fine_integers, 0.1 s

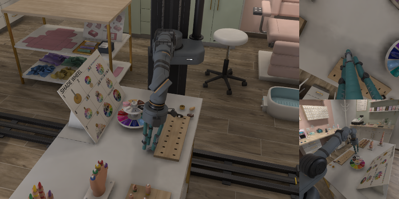R 752 -127 43, 9 -14 -99, -46 -89 9, 29. Base. Camera 1769 -139 985, -82 1 -57, 1 100 1
75206,-12733,4260,29332,-7018,1895,2929,0,0,0

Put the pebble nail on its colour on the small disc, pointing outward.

75150,-12863,3060,29260,-7271,1878,2929,1,-18,-2
